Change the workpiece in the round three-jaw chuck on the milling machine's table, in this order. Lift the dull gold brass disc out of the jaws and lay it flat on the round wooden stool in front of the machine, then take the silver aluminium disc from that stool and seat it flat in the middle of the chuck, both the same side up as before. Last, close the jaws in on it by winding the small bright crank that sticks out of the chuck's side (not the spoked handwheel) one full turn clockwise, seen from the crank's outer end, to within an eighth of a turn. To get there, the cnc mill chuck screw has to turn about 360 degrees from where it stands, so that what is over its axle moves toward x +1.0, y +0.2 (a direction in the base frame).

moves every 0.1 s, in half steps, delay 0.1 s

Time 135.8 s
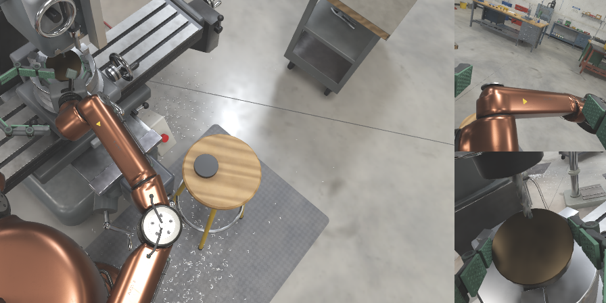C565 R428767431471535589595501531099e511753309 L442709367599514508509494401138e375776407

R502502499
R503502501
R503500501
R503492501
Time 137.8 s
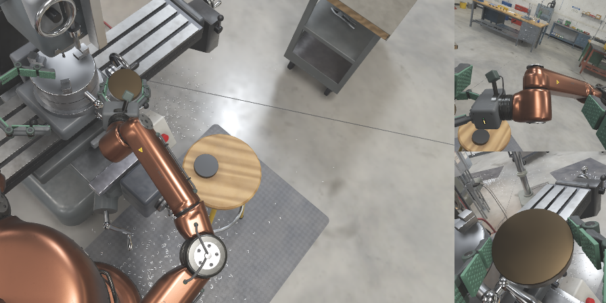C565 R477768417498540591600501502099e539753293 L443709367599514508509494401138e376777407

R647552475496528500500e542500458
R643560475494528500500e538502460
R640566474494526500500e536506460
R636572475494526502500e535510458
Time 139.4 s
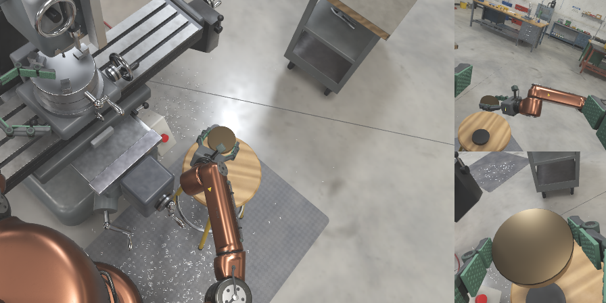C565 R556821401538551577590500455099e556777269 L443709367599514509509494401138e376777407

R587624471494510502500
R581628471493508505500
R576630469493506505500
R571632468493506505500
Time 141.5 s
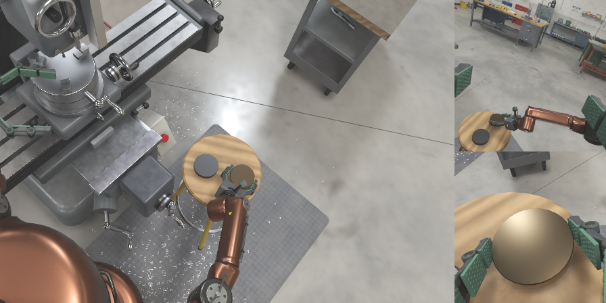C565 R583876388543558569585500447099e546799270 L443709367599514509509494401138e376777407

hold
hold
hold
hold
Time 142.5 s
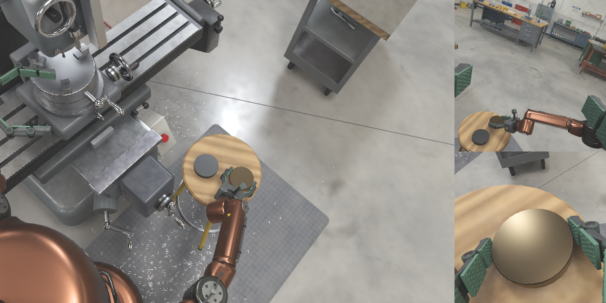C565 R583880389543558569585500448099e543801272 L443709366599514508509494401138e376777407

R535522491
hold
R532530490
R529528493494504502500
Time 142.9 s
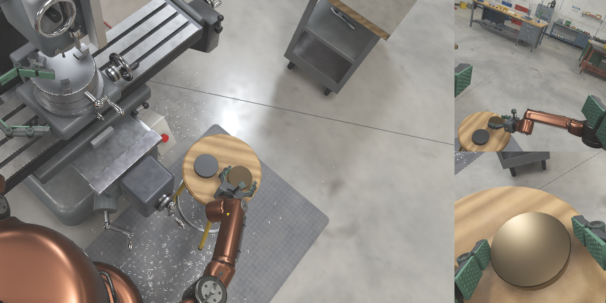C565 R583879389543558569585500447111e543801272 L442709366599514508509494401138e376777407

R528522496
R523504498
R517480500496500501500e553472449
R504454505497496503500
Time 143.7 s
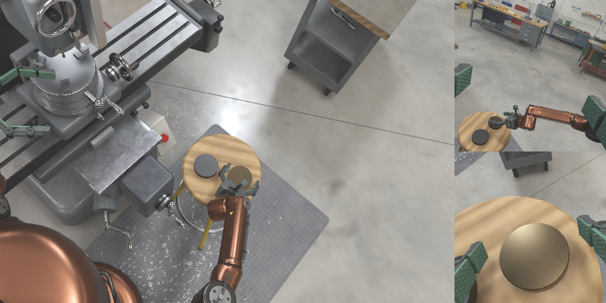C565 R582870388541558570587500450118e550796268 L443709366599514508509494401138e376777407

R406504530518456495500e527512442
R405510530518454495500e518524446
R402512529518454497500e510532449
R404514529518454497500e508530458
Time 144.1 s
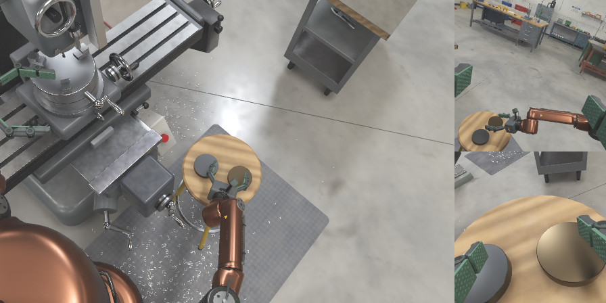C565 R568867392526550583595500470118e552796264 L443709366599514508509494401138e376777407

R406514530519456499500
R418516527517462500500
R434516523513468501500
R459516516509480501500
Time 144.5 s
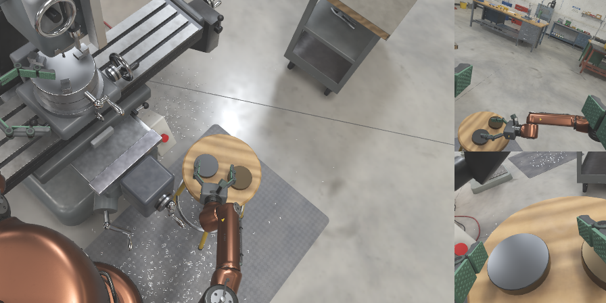C565 R553867396507541591600500493118e551796266 L443709366599514509509494401138e376777407

hold
hold
hold
hold
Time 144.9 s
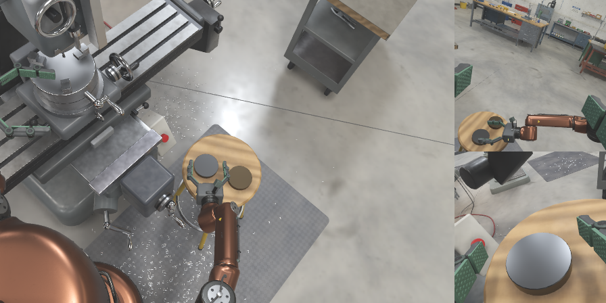C565 R548868397499537593600499501118e549796268 L443709366599514508509494401138e376777407

hold
hold
R505516507
R505518509
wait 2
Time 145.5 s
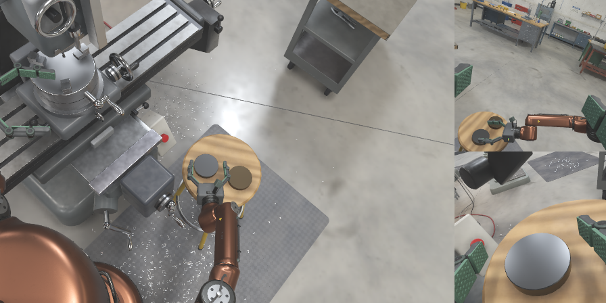C565 R548868397499537593600499501118e549796268 L443709366599514509509494401138e376777407

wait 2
R502526510
R501540515
R499556520501498502500e492526490
R499566520e485528499
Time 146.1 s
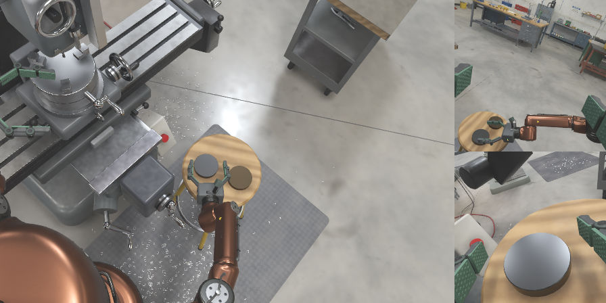C565 R548869398499537593600499501118e548797270 L443709366599514509509494401138e376777407

R503568518e484530498
R504566516
R506560510499502503500
R505552509
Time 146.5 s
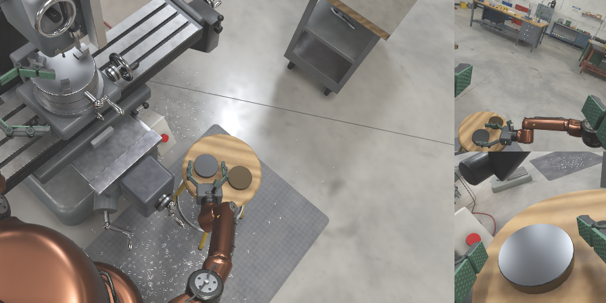C565 R547876400498536593600499503118e541800276 L442709366599514509509494401138e376777407

R507540508
hold
hold
hold
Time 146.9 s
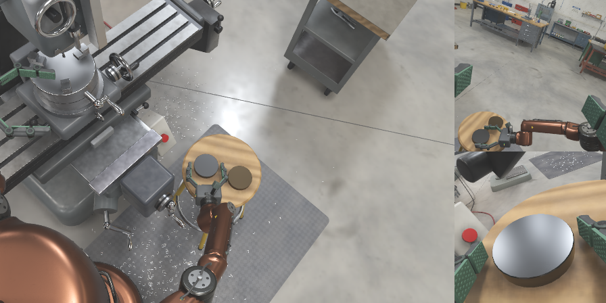C565 R547880400498536593600500502118e538802278 L443709366599514509509494401138e376777407

hold
hold
hold
R507522508
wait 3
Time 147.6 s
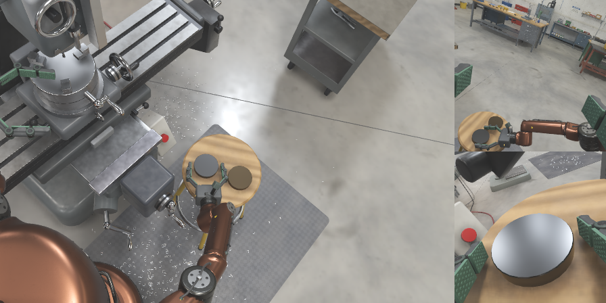C565 R547881400498536593600500502118e537803278 L443709366599514508509494401138e376777407

hold
R507520508501500502460
R507520508501500502460
R507520508501502502460
R507520508499502503460
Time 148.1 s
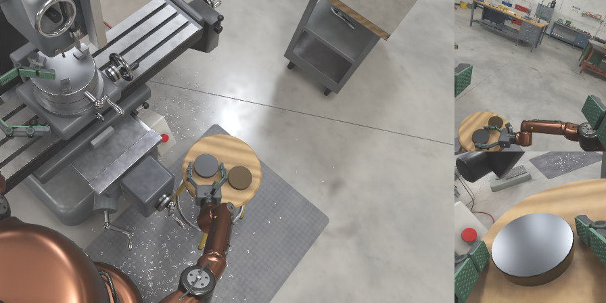C565 R547881400498536593600500502111e537803278 L443709366599514508509494401138e376777407

R507520508498502501460
R507520508498500501490
R507520508499500503490
R507520508501500502490
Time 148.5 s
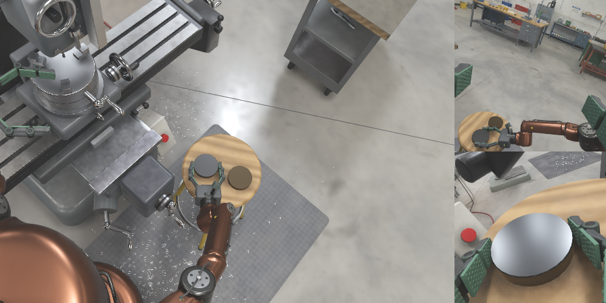C565 R547881400498536593600500502099e537803278 L443709366599514508509494401138e376777407

R507516508
R505494509
R505466509
R501428515501504502500
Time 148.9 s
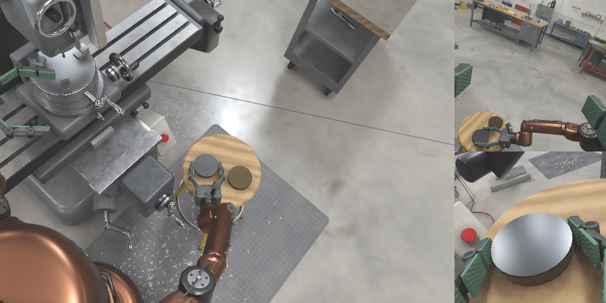C565 R547881400498536593600500502099e538803278 L443709367599514508509494401138e376777407

R498400518501506502500
R486380525501506502500
R478370532501508502500
R467368536e536528420
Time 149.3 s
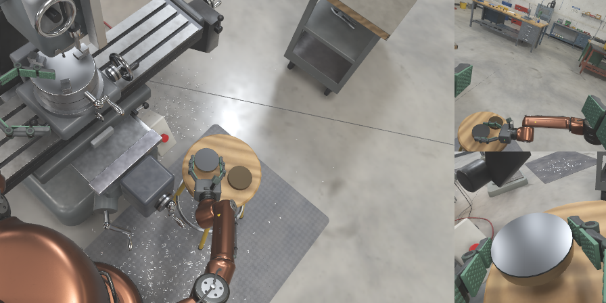C565 R546866401502536593600500498099e547796271 L443709366599514508509494401138e376777407

R462368534501506502500e519542433
R461368532e510542447
R454370531e501538463
R449372528501500502500e498526479
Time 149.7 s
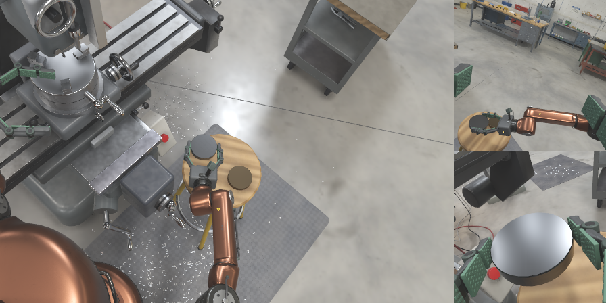C565 R541844406506536593600500494099e551796266 L443709367599514508509494401138e376777407

R440372527e498512494
R431374527e498498507
R427376526501496502500e496484519
R420378526e496474527
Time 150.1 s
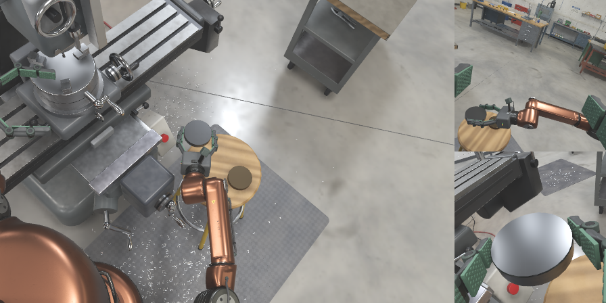C565 R532823409506536593600500493099e551796266 L443709367599514508509494401138e376777407

R416382526501494502500e494464534
R411386526500492500500e492458540
R407390525500490500500e489452545
R402394523500488500500e485448549
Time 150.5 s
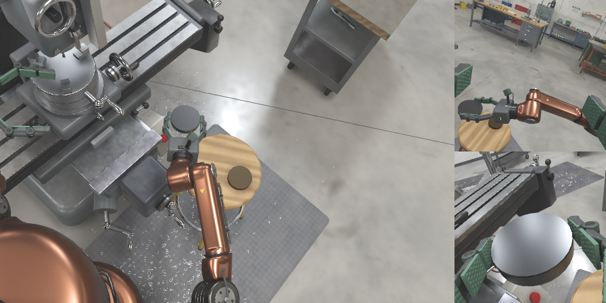C565 R520804413504536593600501495099e549791272 L443709367599514508509494401138e376777407

R397400522500488500500e480446553
R390406521500486500500e474444555
R386412520500486500500e470442556
R379418521503486501500e465442559
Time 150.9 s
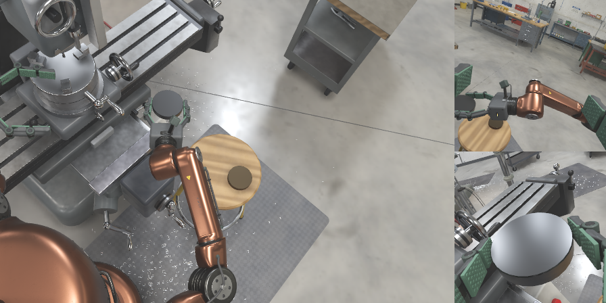C565 R504787416499536593600500501099e546783280 L442709367599514509509494401138e376777407

R375422520503484501500e457444561
R372432519500482500500
R368440519500482500500
R365450518500480500500
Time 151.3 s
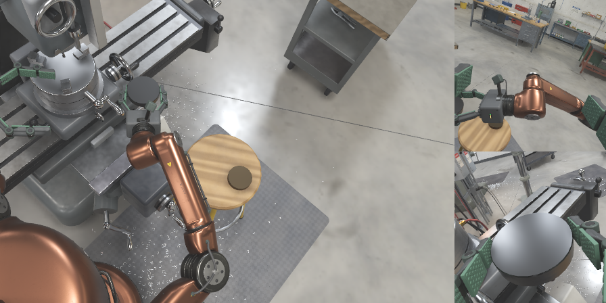C565 R484775419491535593600501509099e540776289 L442709367599514509509494401138e376777407

R361458517500480500500
R358466516500480500500
R356478515500480500500
R358488514500480500500
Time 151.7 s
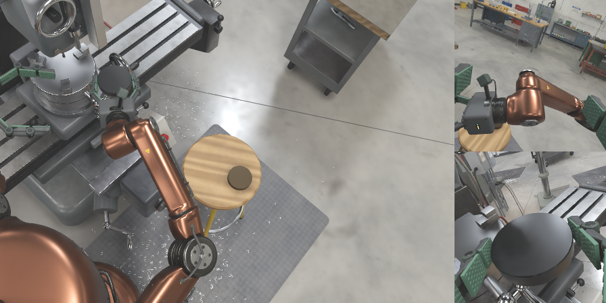C565 R463767422482536592598500519099e531770297 L442709367599514509510494401138e376777407

R366496513502480499500
R388502511500482500500
R413504508501486502500
R448504505
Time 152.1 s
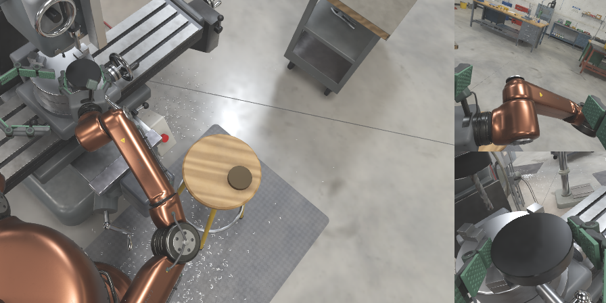C565 R441766423473536589596500529099e520768304 L442709367599514509509494401138e376777407

hold
R494500500500498500500
hold
hold
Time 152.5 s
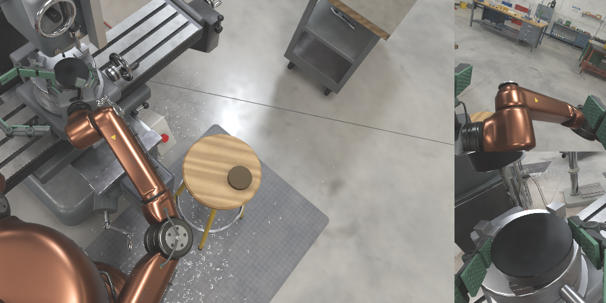C565 R434766424470535589595501532099e517768306 L442709367599514508509494401138e376777407

hold
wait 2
R503498501
hold
hold
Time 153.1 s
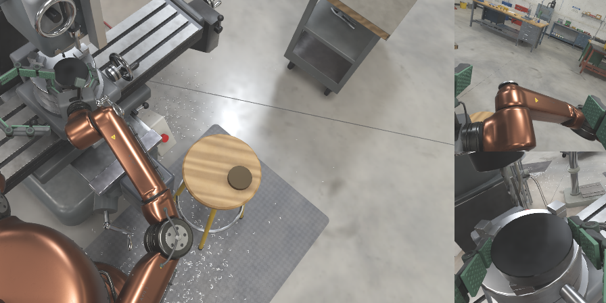C565 R434766424470535588595501532099e517768306 L442709367599514508509494401138e376777407

R487500516
R471502530
R455504545
R450508554499502498500e421450535
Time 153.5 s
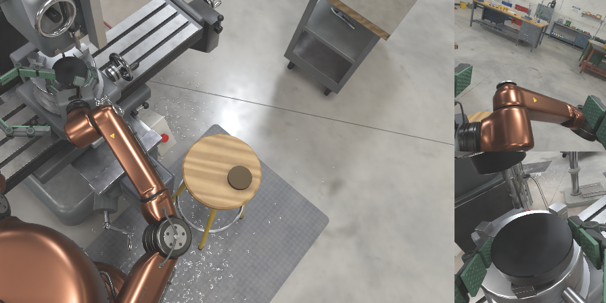C565 R433766425469535588595501533099e515767307 L443709366599514509509494401138e376777407

R457512555e426440531
R466516552e431446527
R481518540
R491520527
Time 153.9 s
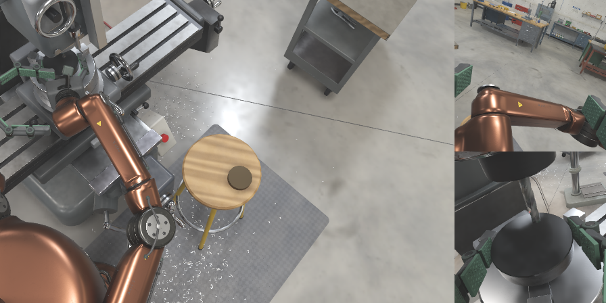C565 R425767434471536588595500532099e505762311 L442709367599514509510494401138e376777407

R498524516
R500526511e484480504
R500530506e491476504
R501530504e494474502
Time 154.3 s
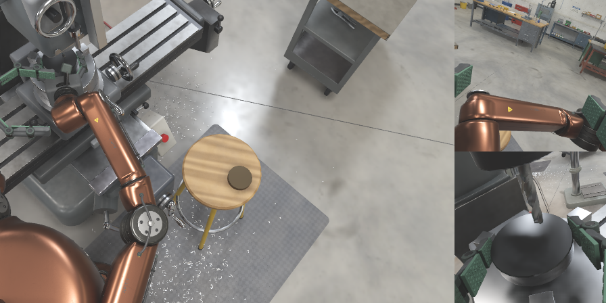C565 R424771437471536589595500531099e501762312 L442709367599514508509494401138e376777407

R503530503e494480502
R503526503
R503520503
hold
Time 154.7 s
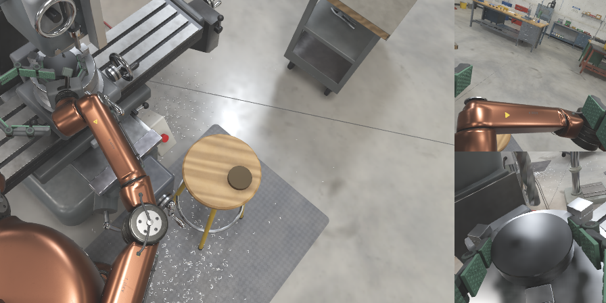C565 R424775437471536589595500531099e501761312 L442709367599514508509494401138e376777407

hold
hold
hold
R501502504500500500519
hold
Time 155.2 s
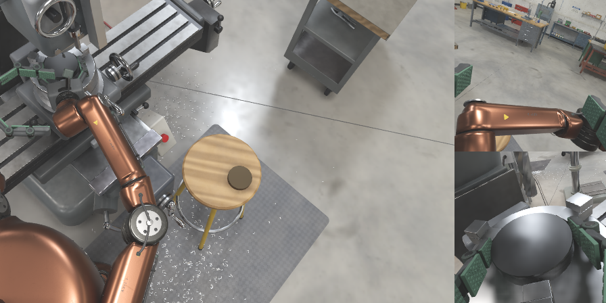C565 R424777437471536589595500531099e501762312 L442709367599514508509494401138e376777407

hold
hold
R501504504498498501500
hold
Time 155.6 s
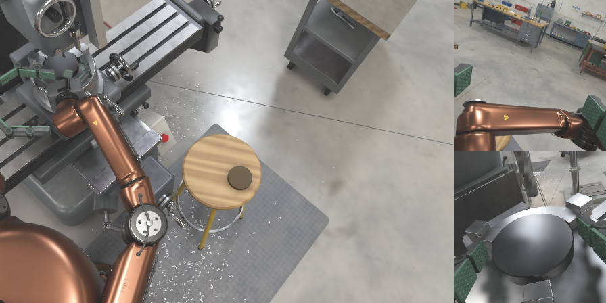C565 R424777437471535589595500531118e501762312 L442709366599514508509494401138e376777407

R506492493
R511476479
R525458458
R542448443
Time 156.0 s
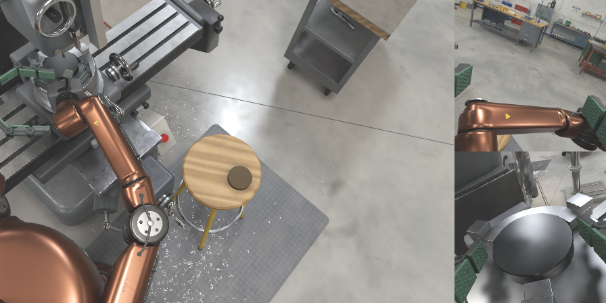C565 R424776436470536589595500532118e503762312 L442709367599514508509494401138e376777407

R554450439
R558462445
R550476462
hold
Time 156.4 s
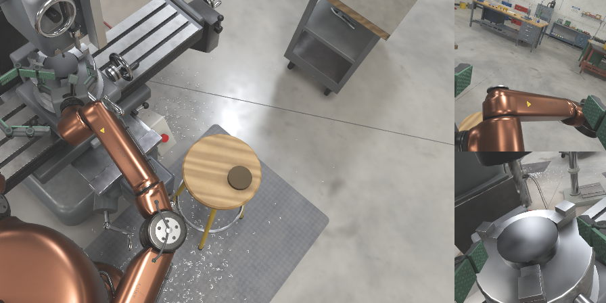C565 R431767426470535589595500532118e514759308 L443709366599514508509494401138e376777407

hold
R504502500
hold
hold
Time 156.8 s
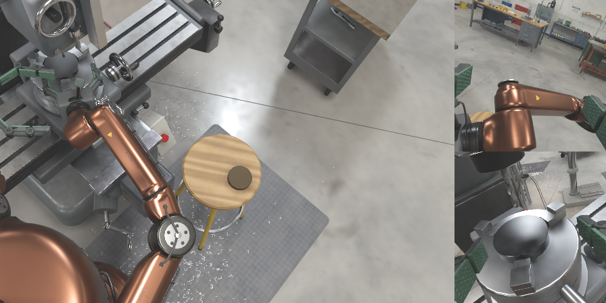C565 R434766424470536589595500532118e519759306 L442709367599514508509494401138e376777407

R504502500500498500500
hold
hold
hold
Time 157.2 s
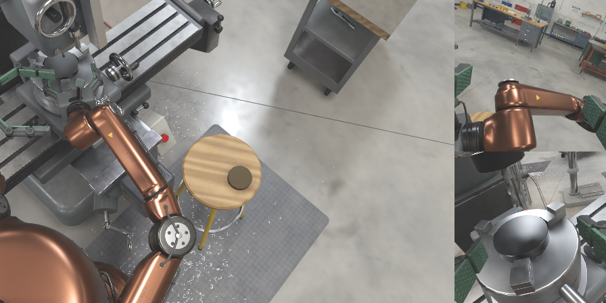C565 R434766423470536589595500532118e519759306 L442709366599514508509494401138e376777407

R525496497498494494460
R550488489499488487460
R585478476500476477460
R610476464503468469460
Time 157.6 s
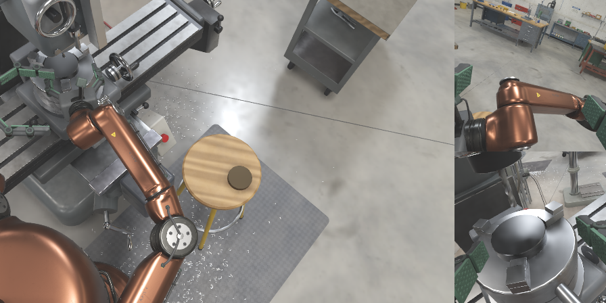C565 R437765423469537588594498534113e521758305 L442709367599514508509494401138e376777407

R628480455509458462460
R634490448516452459460
R634504442526446456460
R630518437535442452467
